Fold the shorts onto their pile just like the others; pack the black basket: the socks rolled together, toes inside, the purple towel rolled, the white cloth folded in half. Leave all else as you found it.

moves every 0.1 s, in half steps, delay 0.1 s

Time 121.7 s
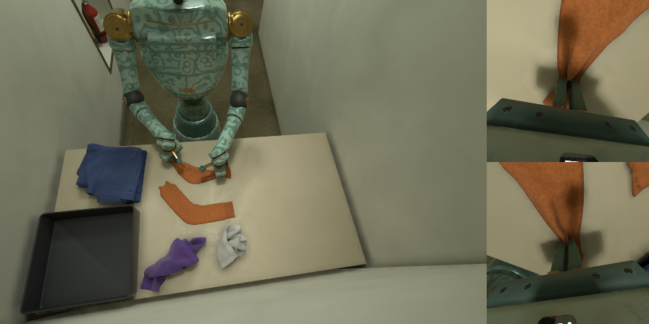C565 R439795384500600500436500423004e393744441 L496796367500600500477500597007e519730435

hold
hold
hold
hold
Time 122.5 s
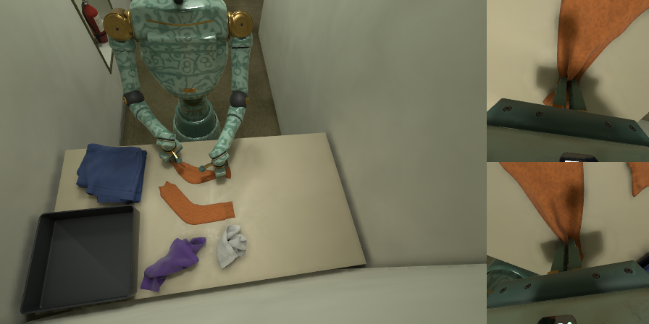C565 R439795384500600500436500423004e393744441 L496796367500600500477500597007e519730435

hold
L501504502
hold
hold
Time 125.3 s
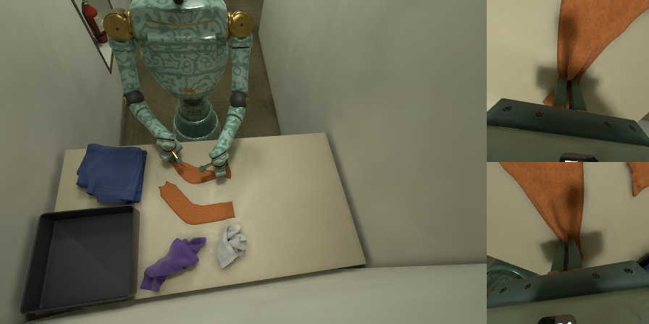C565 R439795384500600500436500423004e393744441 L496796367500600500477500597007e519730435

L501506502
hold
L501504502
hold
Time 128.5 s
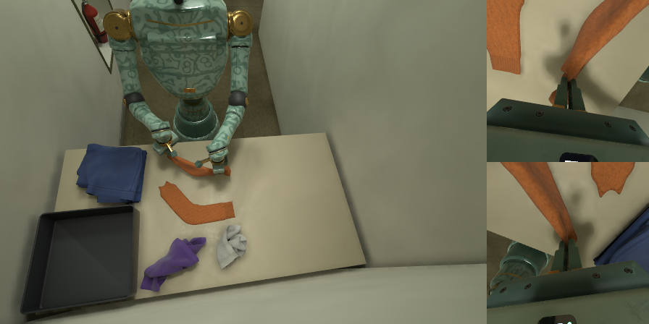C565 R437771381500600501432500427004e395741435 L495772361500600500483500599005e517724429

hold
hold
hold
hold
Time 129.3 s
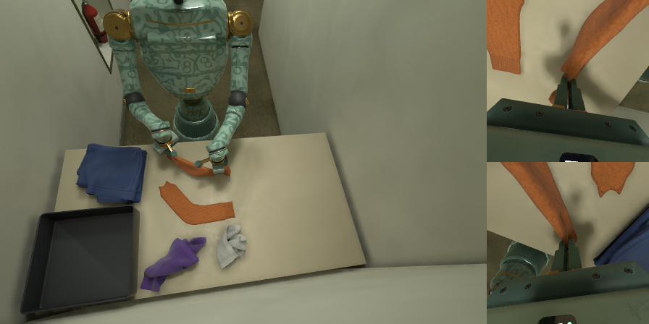C565 R437771381500600501432500427004e395741435 L495772361500600500483500599005e517724429

hold
hold
hold
hold
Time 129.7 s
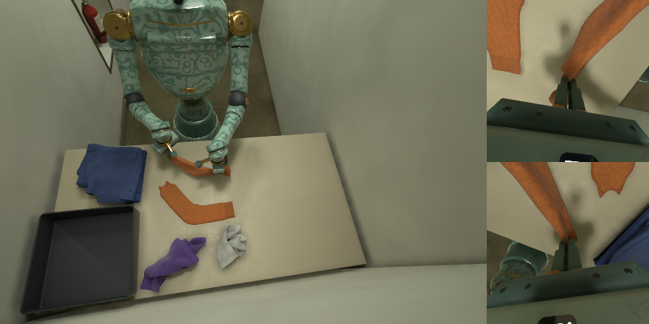C565 R437771381500600501432500427004e395741435 L495772361500600500483500599005e517724429

hold
hold
B502500500
B505500500
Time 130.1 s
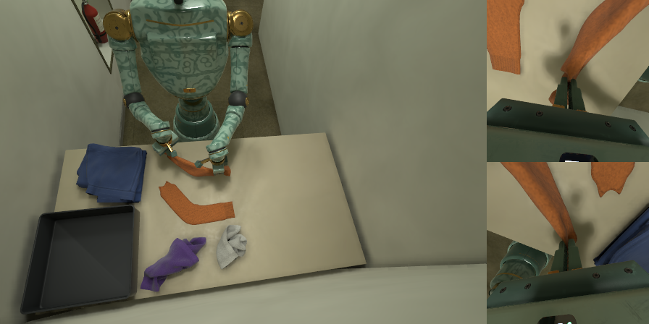C565 R437771381500600501432500427004e395741435 L495772361500600500483500599005e517724429

B509500500
B512500500
B515500500
B518500500
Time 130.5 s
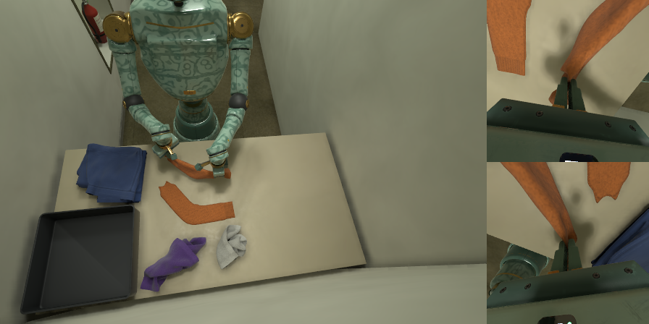C565 R438771376500600500432500427004e396741430 L495772356500600500483500599005e518724424

B520500500
B523500500
B524500500
B526500500
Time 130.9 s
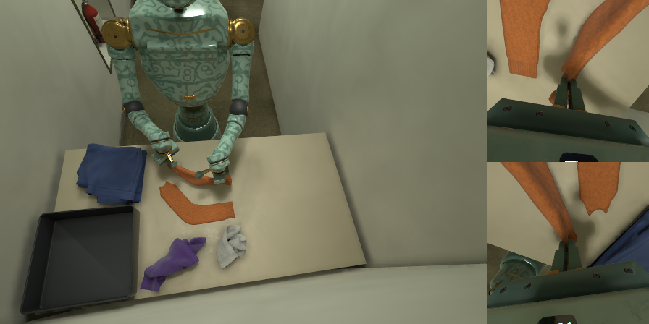C565 R439771368500600500432500427004e396741423 L496772348500600500483500599005e519724417

B527499500
B527499500
B527500500
B527500500
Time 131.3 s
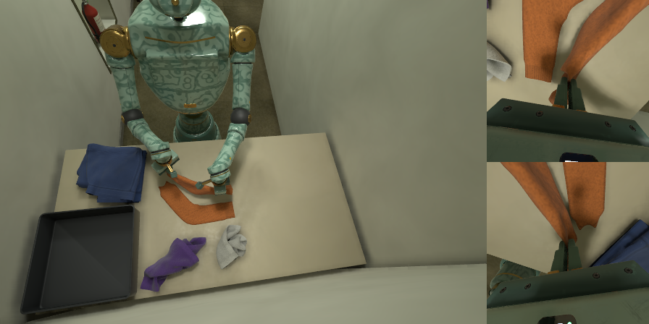C565 R440771355500600501432500427004e398741409 L497772335500600500483500599005e520724403

B526500500
B525500500
B524500500
B522500500
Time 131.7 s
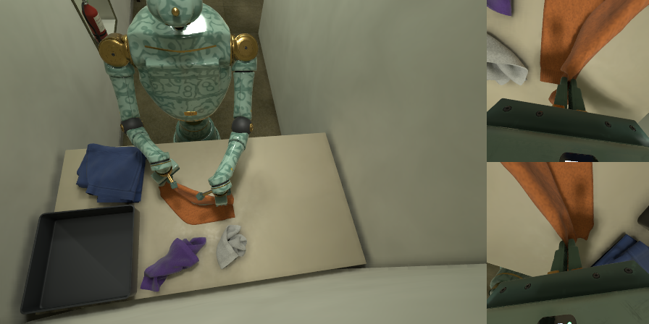C565 R441771345500600501432500427004e399741400 L499772325500600500483500599005e521724394

B519500500
B517500500
B515500500
B511500500
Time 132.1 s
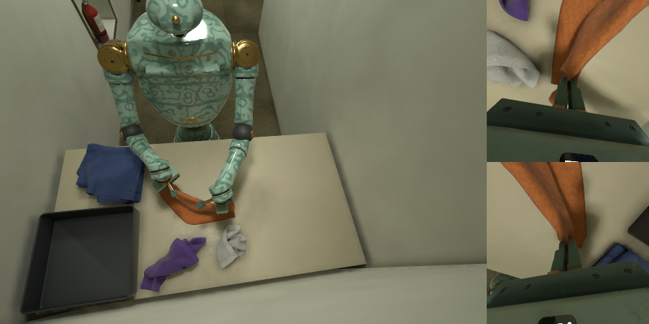C565 R442771337500600501432500427004e400741392 L500772317500600500483500599005e522724386

B508500500
hold
hold
hold
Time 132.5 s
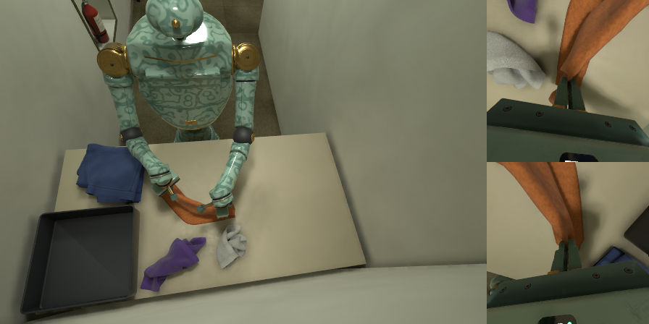C565 R442771334500600501432500427004e400741388 L500772314500600501483500599005e522724382

hold
L500500500
hold
hold
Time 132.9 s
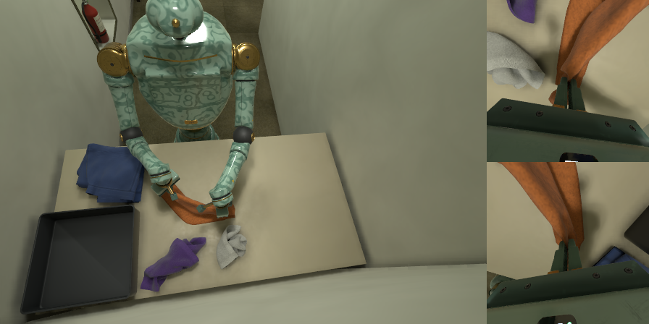C565 R442771334500600501432500427004e400741388 L500772314500600500483500599005e522724382

R500514503e492500499 L500514500
R501528502e482500500 L500528500
R500536500e485502504 L500536500
R500534500499502498500 L500536500
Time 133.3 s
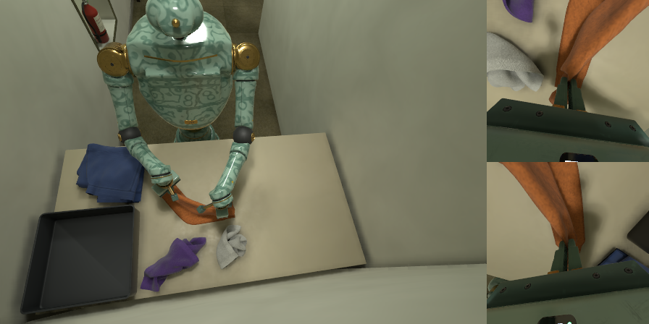C565 R443775335499600501432500427004e398741388 L500776314500600501483499599005e522724382

R500534503 L500534503
R500532503 L500530503
R498518501 L500518500
R498506501 L500506500
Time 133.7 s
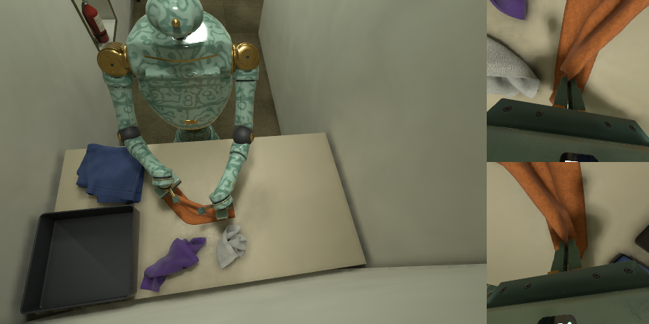C565 R443782335500600500431500427004e397742390 L500783314500600501483500599005e522724383

hold
hold
hold
L500500500
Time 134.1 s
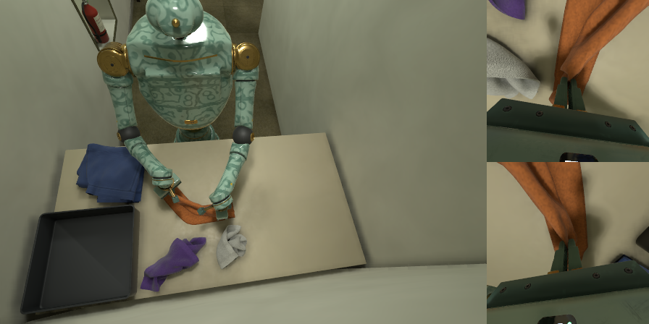C565 R443782335500600500431500427004e397742390 L500783314500600500483500599005e522724383

R499488498 L499490498
R497470497 L497470497498502501500
R496460495 L496458495
R496462493 L495462494
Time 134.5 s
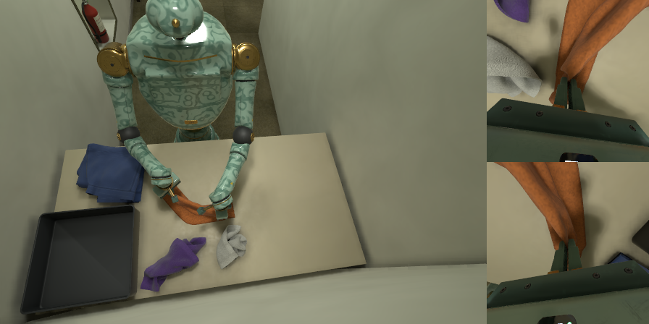C565 R442777334500600500431500428004e397741389 L499778313500600500484500599005e522724382

R495470488e489486478 L492470491
R493480485e481482474 L493478485
R490488482e485484479 L492486481
R491496476 L491496476
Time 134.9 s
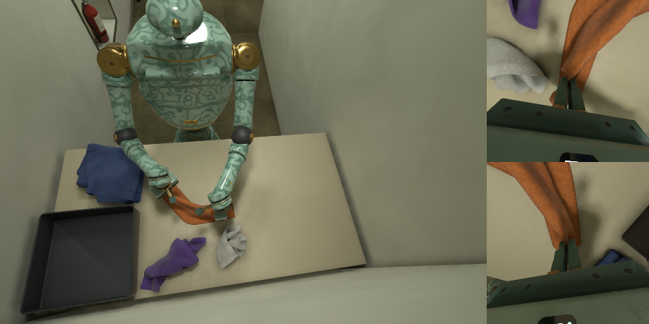C565 R441773331500600500431500427004e396739385 L498774311500600500484500599005e521721380

R490502472 L490502472
R491506471 L490504469
R494510477 L492510478
R497516490 L497516490
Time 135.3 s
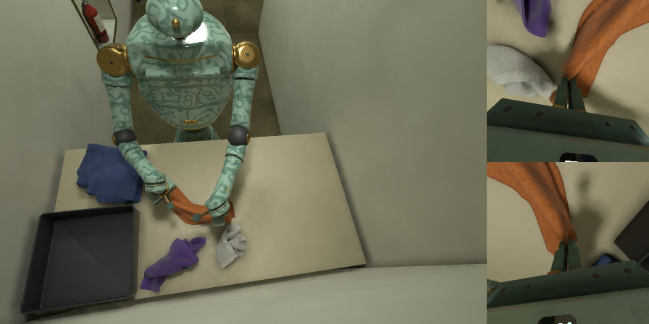C565 R439773325500600500431500427004e395736382 L496775305500600500484500599005e516713375

R500522503 L500524500
R501530507 L501530504
R501534507 L501534507
R502530509 L502530509
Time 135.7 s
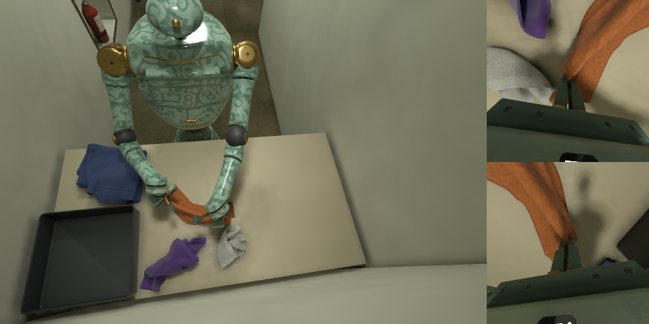C565 R439779325500600500431500427004e396737382 L496781305500600500484500599005e514711373

R503526513 L503526513
R505524519 L507524518
R506522523 L508524522
R508520525 L506522523
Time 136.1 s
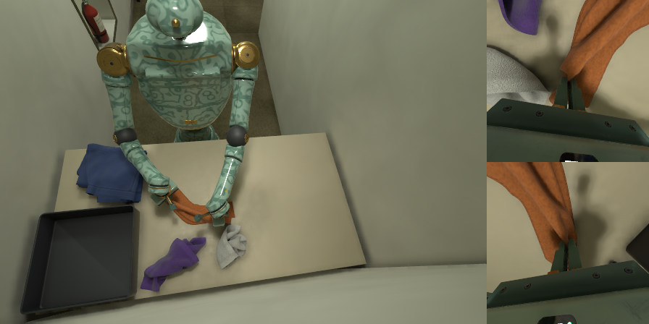C565 R440785328500600500431500427004e395738385 L497787308500600500484500599005e515714375

R506522526 L506522523
R506520523 L508520525
R508518525 L508520525
R508518525 L508520525
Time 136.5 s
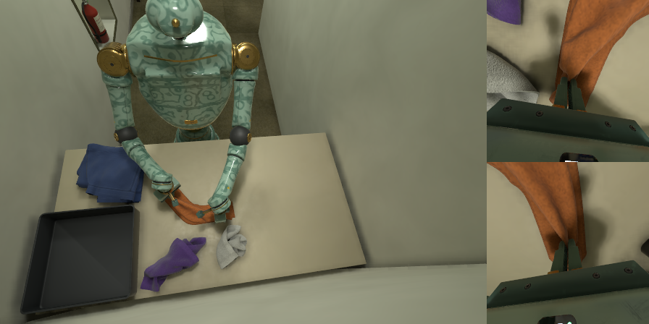C565 R441790334500600500431500427004e394741389 L498791313500600500484500599005e519722380

R505514519 L508514519
R503506510 L503506510
R500500503
hold
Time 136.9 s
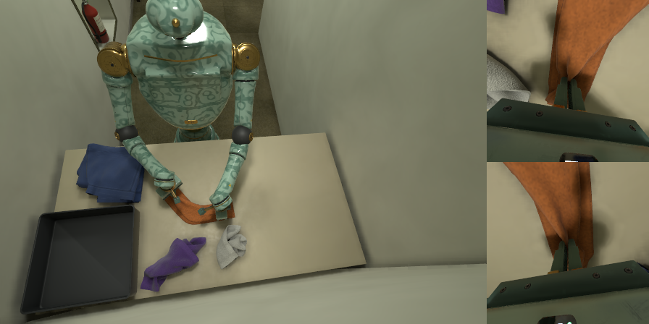C565 R442792337500600500431500427004e394742391 L499794316500600500484500599005e521726384

hold
R500500500500500500510 L498500501500500500510
R500500500500500500504 L500500500500500500504
L501500502
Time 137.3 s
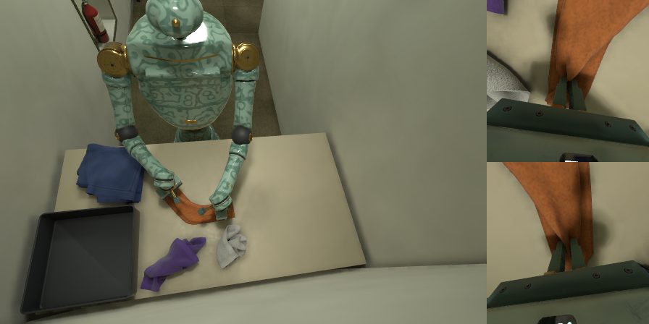C565 R442792337500600500431500427007e394742391 L499794316500600500484500599007e521726384

R501502502
L500502503
R500500503500500500503
R498500501 L500500500500498500505
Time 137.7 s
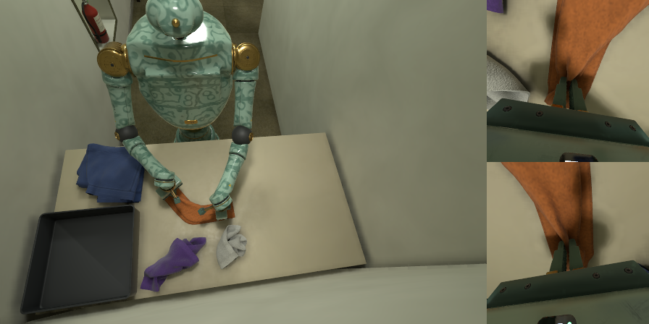C565 R442793337500600500431500427007e394742391 L499794316500600500484500599007e521726384

R498500501500500500504 L500500500500498500503
hold
L500500503
hold
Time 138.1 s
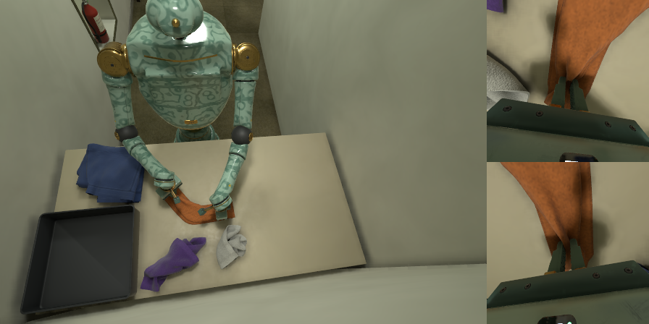C565 R442793337500600500431500427011e394742391 L499794316500600500483500599011e521726384

R500500500500500500522 L501500502499500498523
hold
R500500503 L500500503500500500500
hold
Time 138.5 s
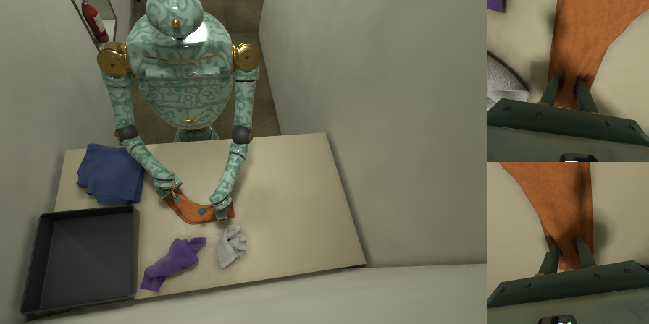C565 R442793337500600500431500427033e394742391 L499795316500600499483501599034e521726384

hold
L500498500
hold
hold
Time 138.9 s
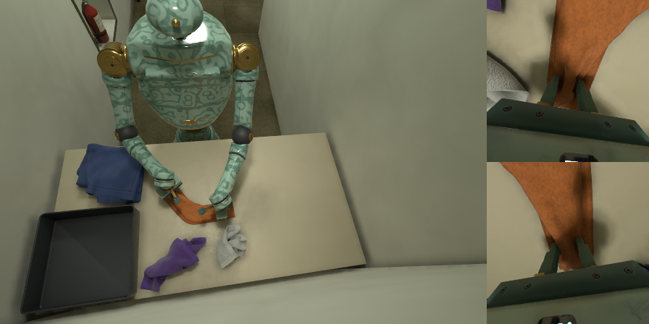C565 R442793337500600500431500427033e394742392 L499794316500600500483500599034e521726384

hold
hold
hold
hold
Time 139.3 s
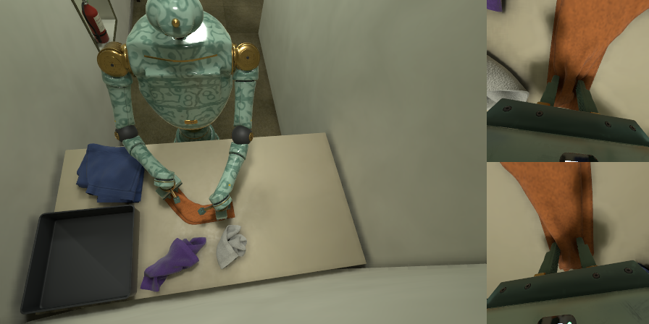C565 R442793337500600500431500427033e394742392 L499794316500600500483500599034e521726384

hold
hold
hold
hold
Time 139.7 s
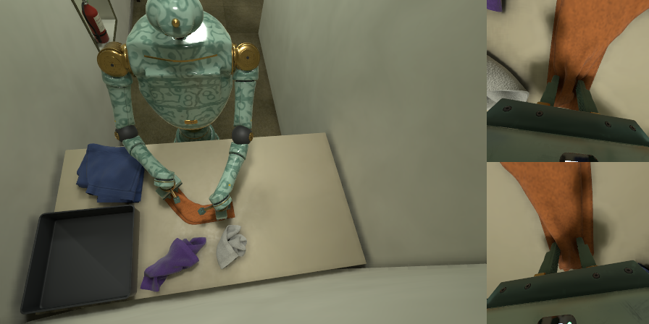C565 R442793337500600500431500427033e394742392 L499794316500600500483500599034e521726384

hold
hold
hold
hold
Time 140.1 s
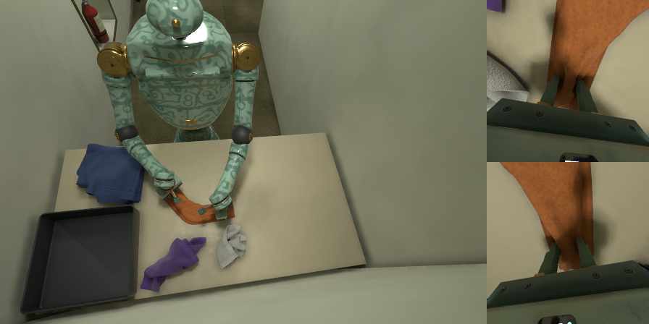C565 R442793337500600500431500427033e394742392 L499794316500600500483500599034e521726384

hold
hold
hold
hold
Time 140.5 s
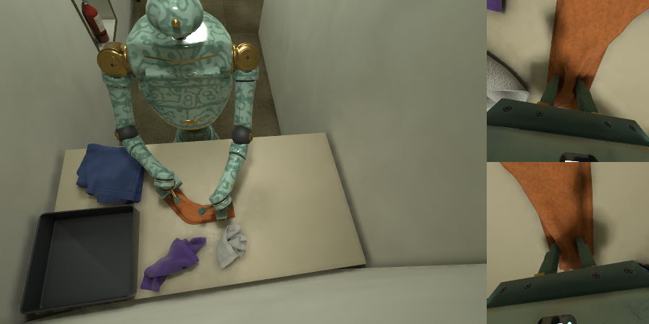C565 R442793337500600500431500427033e394742392 L499794316500600500483500599034e521726384

hold
hold
hold
hold
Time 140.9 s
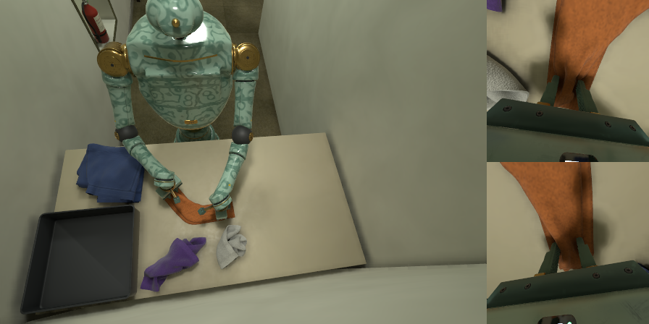C565 R442793337500600500431500427033e394742392 L499794316500600500483500599034e521726384

hold
hold
hold
hold
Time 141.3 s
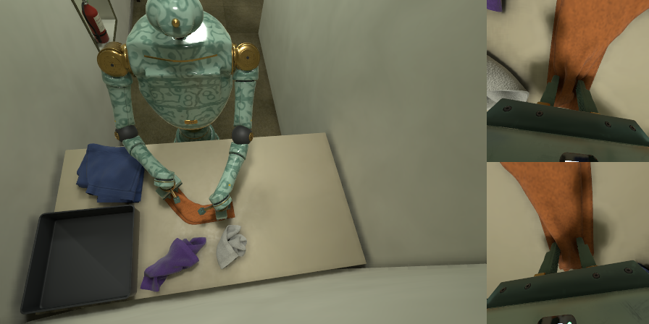C565 R442793337500600500431500427033e394742392 L499794316500600500483500599034e521726384

hold
hold
hold
hold
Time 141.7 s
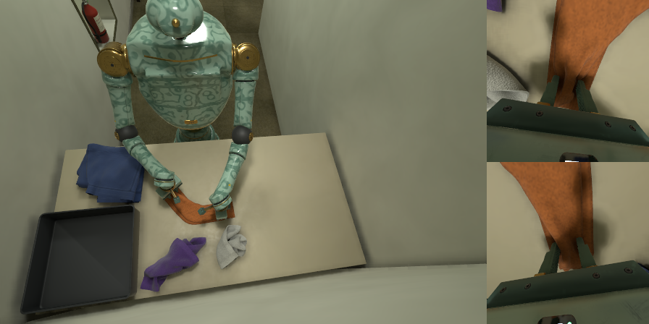C565 R442793337500600500431500427033e394742392 L499794316500600500483500599034e521726384

hold
hold
hold
hold
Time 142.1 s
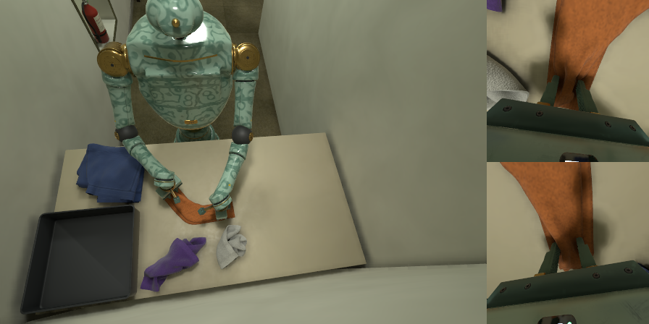C565 R442793337500600500431500427033e394742392 L499794316500600500483500599034e521726384

hold
hold
hold
hold
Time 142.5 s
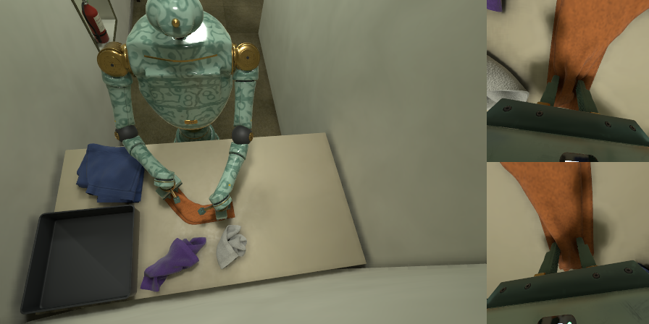C565 R442793337500600500431500427033e394742392 L499794316500600500483500599034e521726384

hold
hold
hold
hold
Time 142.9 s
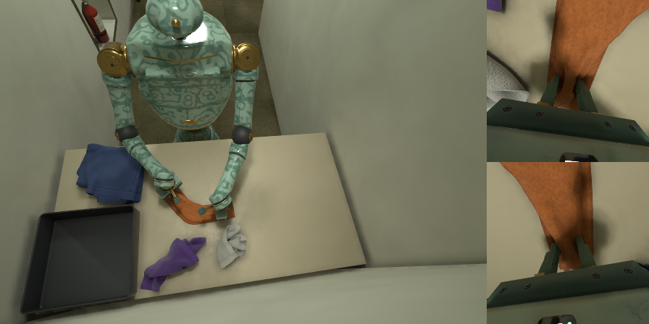C565 R442793337500600500431500427033e394742392 L499794316500600500483500599034e521726384

hold
hold
R500500500500500500523 L500500500500500500523
hold
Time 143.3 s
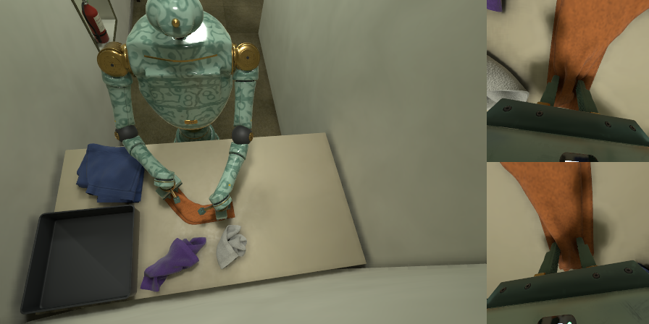C565 R442793337500600500431500427033e394742392 L499794316500600500483500599034e521726384

R501498502 L501498502
hold
hold
hold
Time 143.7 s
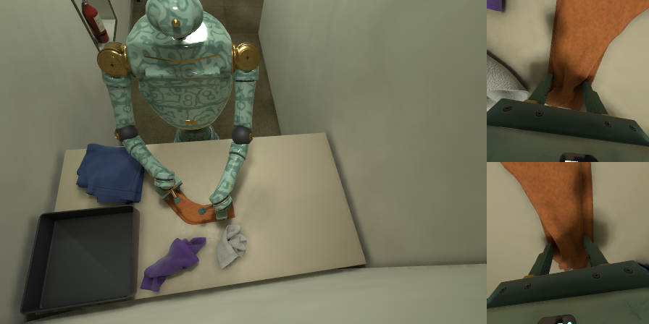C565 R442793337500600500431500427056e394742392 L500794316500600500483500599057e521727384

hold
hold
hold
hold
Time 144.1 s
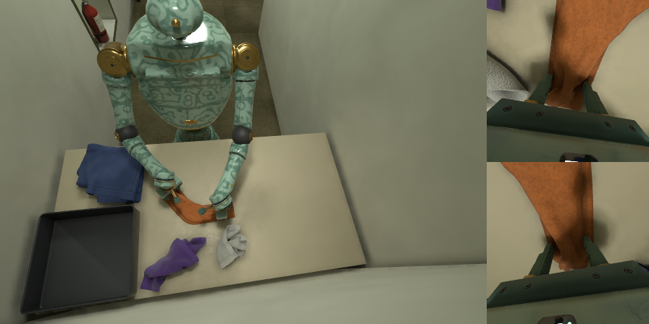C565 R442793337500600500431500427056e394742392 L500794316500600500483500599057e521727384

hold
hold
R500472500 L501470502
R500444500500500500503 L501444502500502500500
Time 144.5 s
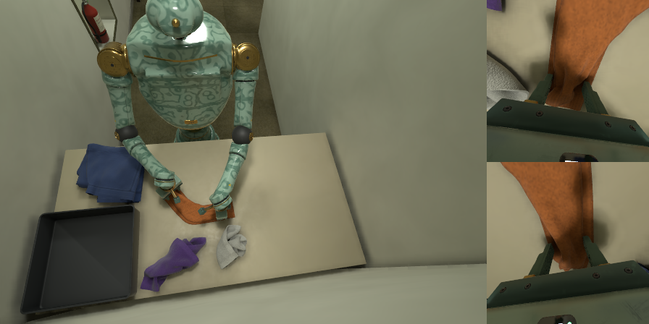C565 R442791337500600500431500427056e394742391 L500792316500600500483500599057e522727385

R500436500497496500500 L500444503500506503500
R496442498496492498504 L497458503498514504500
R488444495493488498500 L494468505495520507500
R481446492493484498504 L492472512492524509500
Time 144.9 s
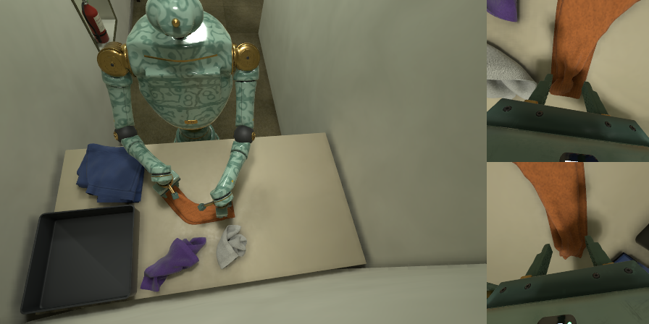C565 R442779337501600498434499425063e393742391 L499783317498600498490502600057e523728386

R472448492493484498500 L488474520492528509500
R465450490493484498504 L484478524493528511500
R457454486493484498500e438472478 L480480527493528511500
R450456484493484498505e430466478 L478484533492528509500
